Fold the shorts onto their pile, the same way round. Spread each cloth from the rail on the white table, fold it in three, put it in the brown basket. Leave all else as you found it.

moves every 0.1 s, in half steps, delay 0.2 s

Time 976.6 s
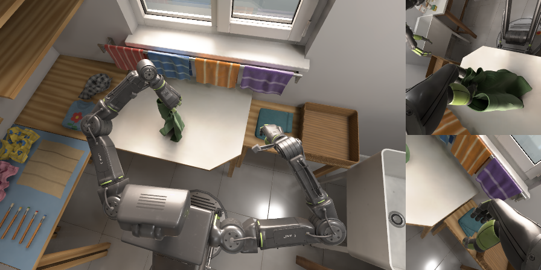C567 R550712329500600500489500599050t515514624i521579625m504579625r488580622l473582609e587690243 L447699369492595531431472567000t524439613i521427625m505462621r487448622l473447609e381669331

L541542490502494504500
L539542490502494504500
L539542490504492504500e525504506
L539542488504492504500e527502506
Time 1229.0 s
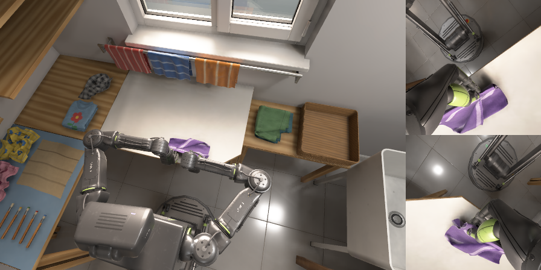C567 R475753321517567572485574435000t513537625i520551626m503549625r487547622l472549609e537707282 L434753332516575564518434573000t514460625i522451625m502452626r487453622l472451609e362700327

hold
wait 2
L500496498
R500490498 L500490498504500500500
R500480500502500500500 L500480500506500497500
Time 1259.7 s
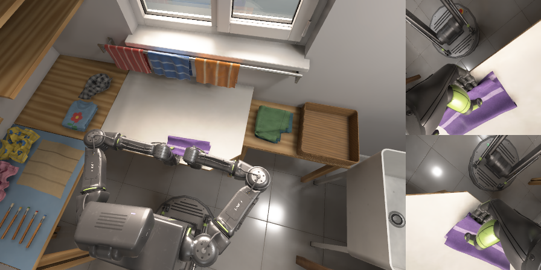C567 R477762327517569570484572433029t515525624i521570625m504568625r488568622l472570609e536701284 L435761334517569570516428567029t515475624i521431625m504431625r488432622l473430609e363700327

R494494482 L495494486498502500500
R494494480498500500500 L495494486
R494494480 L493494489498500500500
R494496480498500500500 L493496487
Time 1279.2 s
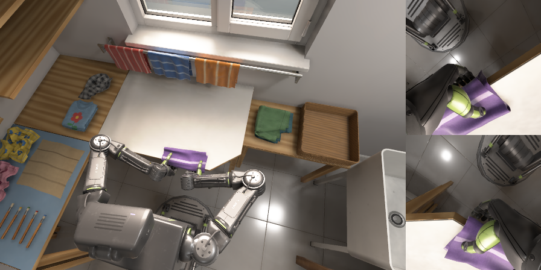C567 R474776314520550584488587452066t515506624i521587626m504587625r488588622l472590609e535713283 L430776327521550584512413548068t515496625i521412625m504412625r487412622l473411609e361712325

R502500504 L502500504t500496500
hold
Rt500506501 Lt500495500
hold
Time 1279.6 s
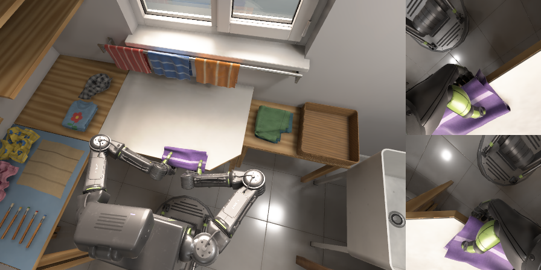C567 R474776315520550584488587452066t515506624i521587626m504587625r488588622l472590609e535713283 L430776328521550584512413548067t515495625i521412625m504412625r487412622l473411609e361711325

R500502500 L500500498500500500500
hold
L500500498500500500500
R500498498502500500500 L500496498502500500500t500495499
R500492498504500500500 L498490496504500500500
R500488496506500497500 L497484492506500497500
R499486492508500497500t501504499 L497482490510500497500t500498500
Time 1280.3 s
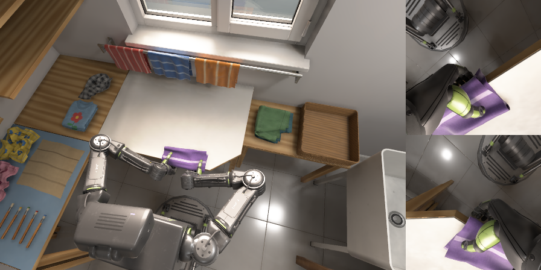C567 R474776315520548585488588453064t515508625i521587626m504587625r488588622l472590609e535713283 L430775328521548585512412547064t515492624i521412625m504412625r487412622l473411609e361711325

R497488488512500497500t500499499 L497486488514500495500t500502500
R497492486518500496500t500495499 L497492484518500494500t500504501
R494498482522500494500 L496496480520498496500
R494498480522500494500t500496500 L496498480522498496500
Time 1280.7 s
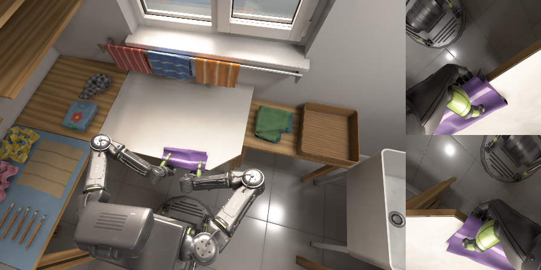C567 R474773313521540589490592462062t515510624i521587626m504587625r488588622l472590609e533714284 L430772326522539589509408538064t515492624i521412625m504412625r487412622l473411609e362712325

R496498480522500494500 L496498482522500494500
R496498482522500494500 L497496484522500494500
R497496486522500496500 L497496486522500494500
R497494488522500496500 L499494488522500494500
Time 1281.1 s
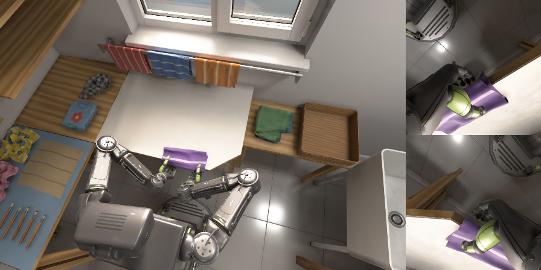C567 R473772310523523595495597477066t515506624i521587626m504587625r488588622l472590609e529719285 L429771323523523595505403522066t515494625i521412625m504412625r487412622l473411609e366717325

R497492492520500494500 L497492490520500496500
R499490494516500495500 L497490494516500497500
R500490496514500497500 L500490496514500497500
R498492496510500497500 L500492496510500497500
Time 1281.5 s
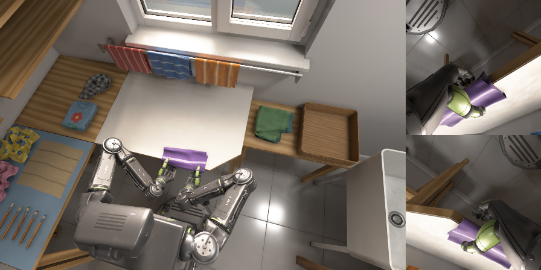C567 R473770308523509597498600491066t515506624i521587626m504587625r488588622l472590609e525722287 L429769321523508597502400508066t515494625i521412625m504412625r487412622l473411609e370721325

hold
R500498498502500500500
hold
hold
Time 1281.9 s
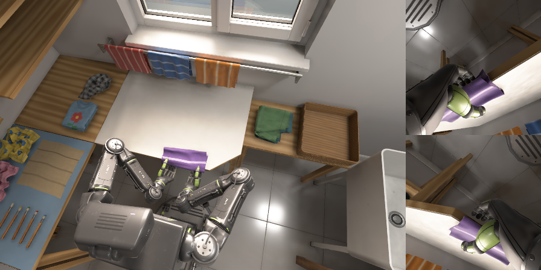C567 R472769308523504597499600496066t515506624i521587626m504587625r488588622l472590609e524723287 L429768321524504597500400504066t515494625i521412625m504412625r487412622l473411609e371721325

R500496498t500507500i500496500m500494500r500494500l500494500 L500496500502500502500t500495500i500506500m500506500r500506500l500504500
R500494498t500513500i500490500m500488500r500488500l500487500 Lt500489500i500512500m500512500r500512500l500510500
R500492498i500489500m500488500r500488500l500487500 L500496500t500489500i500512500m500512500r500512500l500510500
Rt500511500i500489500m500488500r500488500l500489500 L500494500t500490500i500512500m500501500r500512500l500510500
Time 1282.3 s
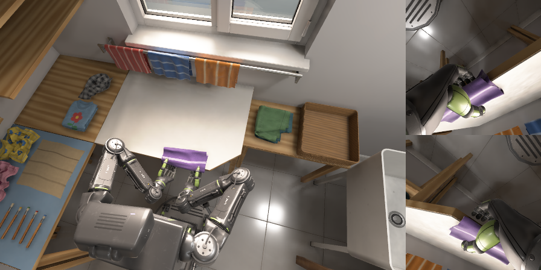C567 R473769308523504597499600496060t515509624i521585626m504584625r488585622l472586609e524723287 L429768321524503597501400503061t515492625i521416625m504416625r487415622l473414610e372721325

R500496500t500501500i500499500m500499500r500495500l500497500 Lt500491500i500499500m500499500r500505500l500504500
R500496500t500509499i500495499m500498500r500495500l500497500 Lt500496499i500502500m500505499l500503500
R500496498t500503500i500495500m500497500l500498500 L502494502t500495498i500504499m500507499r500501500l500503500
R500496498t500503500i500494500 Lt500495498i500506499m500508499r500502500l500504500
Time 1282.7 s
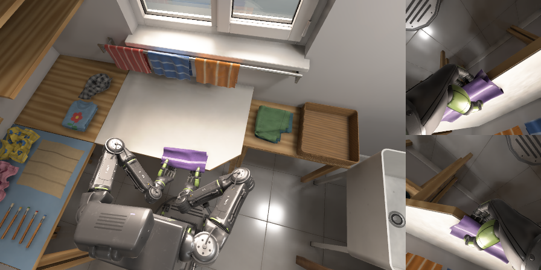C567 R472768308523504597499600496039t515521624i521575626m504574625r488572622l472574609e524722287 L429767321524503597501400503042t515478625i521425625m504418625r487428622l473425610e372721325

R500496498t500504500i500497500m500498500r500496500l500496500 L500494502t500494499i500507499r500503500
R500496498t501515497i500492498m500496499r500495500l500495500 Lt501494500i500506500m500504500l500502500
R500496498t500500501i500500499m500499500r500501500l500501500 L500496500t501494499i500506499m500504500r500503500l500502500
R500494500t500496501i500502500 L500494500t501493499i500506499m500504500r500503500l500503500
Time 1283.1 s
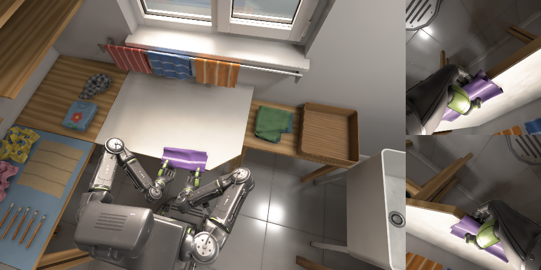C567 R473768308523504597499600496025t515529624i521568625m504569625r488567622l472569609e524722287 L429767321524504597501400503029t515472623i521430625m504426625r487430622l473428610e372721325

R500494500i500504501l500503500 L500492500t500493498i500507499m500505499r500504500l500504500
R500492498m500501500 L500492500t500493499i500506500r500503500l500504500
R500490498 L500492500t499510503i500495502m500501501r500497500l500497500
R500490498 L500490498t499512503
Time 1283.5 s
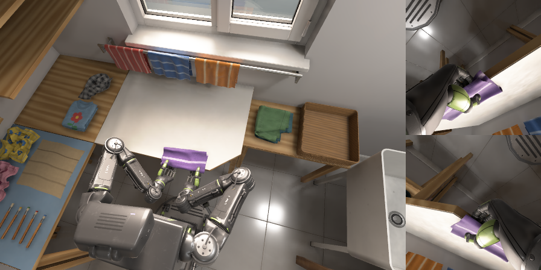C567 R473767308523504597499600496029t515525625i521569625m504569625r488570622l472572609e524722287 L429766321524503597501400503014t516464621i521438624m504432624r487434622l473432610e372720325

R498490498 L500488498m500498502
R498490498 L500490498i500495500
L500494500i500496500
hold
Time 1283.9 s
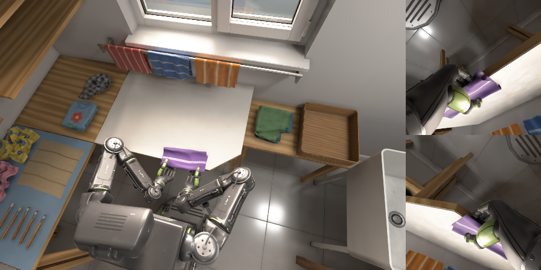C567 R472765308523504597499600496030t515525625i521569625m504569625r488570622l472572609e524721288 L429764321524503597501400503029t515475624i521432625m504431626r487430622l473428610e372719325

R500498498 Li500499500
Lm500500499
Rt500506500i500495500m500495500r500494500l500495500 Lt500495500i500503500m500506499r500506500l500504500
L500498498
Rt500506500i500495500m500495500r500494500l500495500 L500498496i500503500r500506500l500504500
Rt500505500i500495500m500495500r500494500l500495500 Lt500496500i500504500m500504500r500506500l500505500
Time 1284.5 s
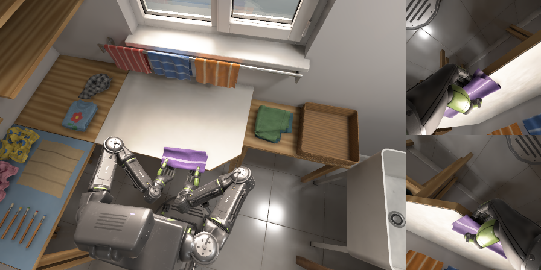C567 R472765308523504597499600496022t515529625i521566625m504566625r488566622l472568609e524721288 L429764321523503597501400503024t515472624i521433625m504435625r487435622l473431610e372719325

Rt500505500i500495500m500495500r500494500l500495500 Lt500496500m500504500r500506500l500505500
Rt500505500i500495500m500495500r500494500l500495500 Li500504500m500504500r500506500l500506500
Rt500505500i500495500m500495500r500494499l501495500 Lt500496500i500504500m500504500r500506500l500506500
Rt499505500i500495500m500495500r500494500l501495500 Lt500496500i500504500m500504500r500506500l500506500
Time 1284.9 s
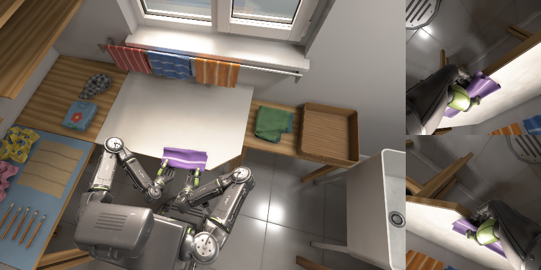C567 R472765308523504597499600496010t516535625i521560625m504560625r488559622l472562609e524721288 L429764321524503597501400503015t515468624i521437625m504439625r487442622l473437610e372719325

Rt499505500i500495500m500495500r500494500l500495500 Lt500496500i500504500m500504500r500506500l500506500
Rt500505500i500494500m500495500r500495500l500495500 Lt500496500i500504500m500504500r500506499l500506500
Rt500506500i500494500m500495500r500494500l500495500 Lt500496500i500504500m500504500r500506499l500506500
Rt500507500i500493499m500494500r500495500l500495500 Lt500496500i500504500m500504500l500506499
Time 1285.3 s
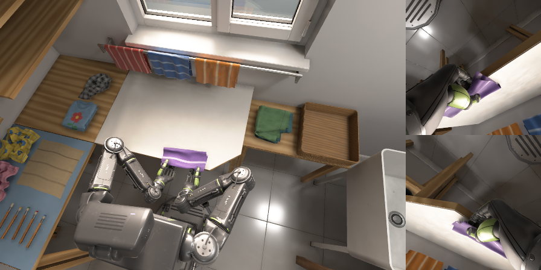C567 R472765308523504597499600496001t515539625i521555626m504555626r487552622l472556609e524721288 L429764321524503597501400503006t515464624i521442625m504444625r487449622l473444610e372719325

Rt500506499i500492498m500493499l500495500 Lt500495500i500505500m500505500l500505499
Rt500509497m500496498l500496500 Lt500495500i500505500m500505500
Rt502522493i499487495m500492496 Lt500494500i500506500m500505500l500501500
Rt503532488i498482493m501490495 Lt500495499i500507498m500506499
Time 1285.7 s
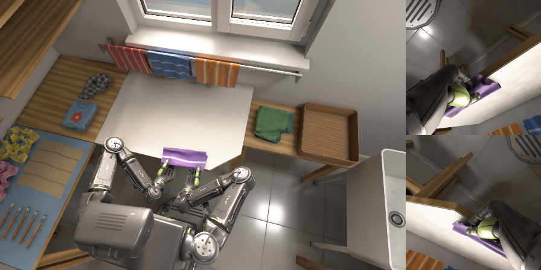C567 R472765308523504597499600496000t515538627i522552626m504552627r487547622l472550609e524721288 L429764321524503597501400503000t515462625i521445626m504448626r487453621l473451609e372719325

Rt503535486i497481492m501489495 Li500507498m500503498
Lt501484495i499509497m501506497
Ri501479491 Lt502474490i499512495m501508496
Lt503468486i498516493m501510495
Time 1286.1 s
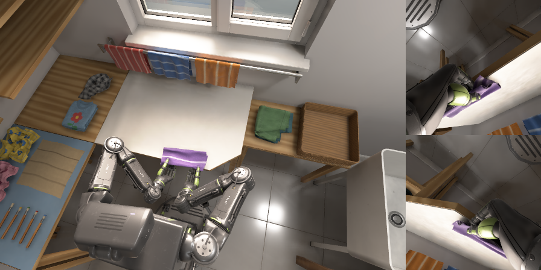C567 R472765308523504597499600496000t515539626i521553626m503551627r487547622l472549609e524721288 L429764321524503597501400503000t515462626i521447626m503449626r487453621l473451609e372719325

Lt503468486
hold
Li501517493
R502498500
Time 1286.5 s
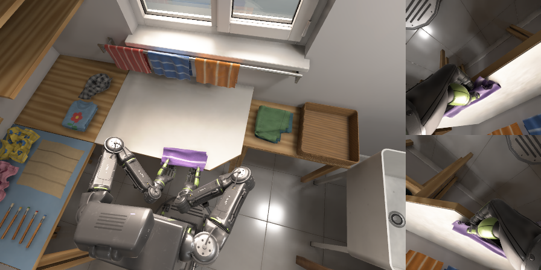C567 R472765308523504597499600496000t515540626i520554627m503551627r487547622l472549609e524721288 L429764321524503597501400503000t514460625i518446626m502450626r487453621l473451609e372719325

R502498502
hold
Li493514494
hold
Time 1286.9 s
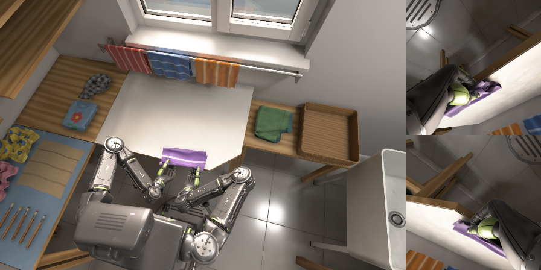C567 R473765308523504597499600496000t515540626i520554627m503551627r487547622l472549609e525721288 L429764321524503597501400503000t514459625i527449626m502450626r487453621l473451609e372719325

R500498500
R500498500500502500500 Li497516493m503510495
Li498517493
hold
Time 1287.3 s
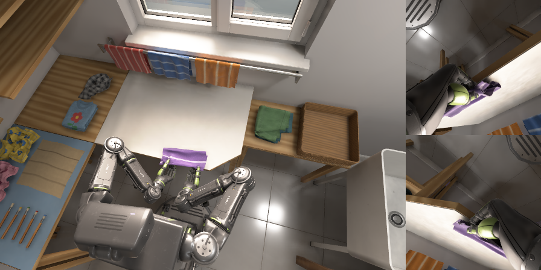C567 R473765309524504597499600496000t515540626i520554627m503551627r487547622l472549609e525721288 L429764321524503597501400503000t511458625i521447626m501449627r487452621l473451609e372719325

R500498500
hold
hold
hold
R502492500 L498492498
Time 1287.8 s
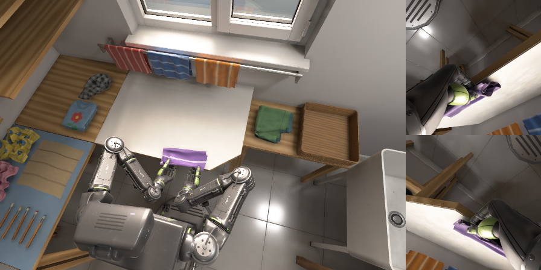C567 R473765309524504597499600496000t515540626i520554627m503551627r487547622l472549609e525721288 L429764321524503597501400503000t510458624i519447626m502448627r487452621l473451609e372719325

R502484502 L498484500498500500500
R503476506498500500500 L500476502496500500500
R503470510496500500500 L500470504496500500500
R503466514 L501466508496500500500
R505462516498500500500 L501464512496500500500
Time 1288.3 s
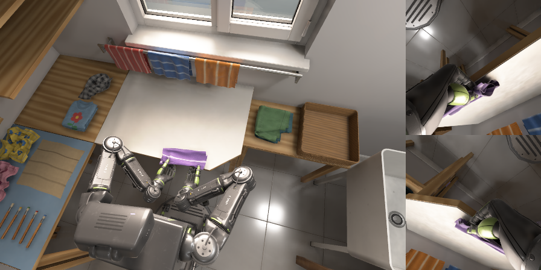C567 R473761310524505597499600495000t514540626i520554627m503551627r487547622l472549609e526717288 L429760322524505597502400505000t510458624i519447626m502448627r487452622l473451609e371716326

R506464520496500500500 L501464516496500500500
R506466522496500502500 L504466518
R506468522 L504470522498500500500
R506472520498500500500 L506474522
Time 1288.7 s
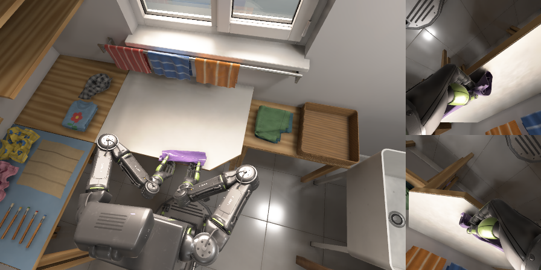C567 R474754314523508597498600492000t514540626i520554627m503551627r487547622l472549609e530711287 L429753325524508597502400508000t510458624i519447626m502448627r487452622l473451609e367710327

R506480518498500500500 L504480518498500500500
R505486512498500500500 L503486514
R503492506 L501492508
hold
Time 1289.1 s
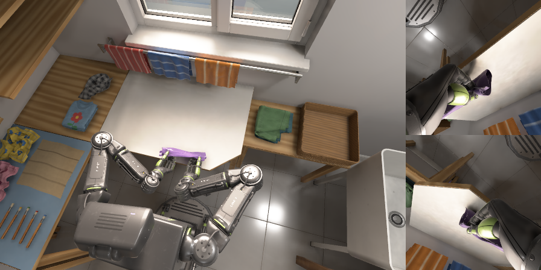C567 R475749319523510597498600491000t514540626i520554627m503551627r487547622l472549609e532706286 L430748329524510597502401510000t510458624i519447626m502448627r487452622l473451609e365706327

R500498498
L500498498
hold
hold
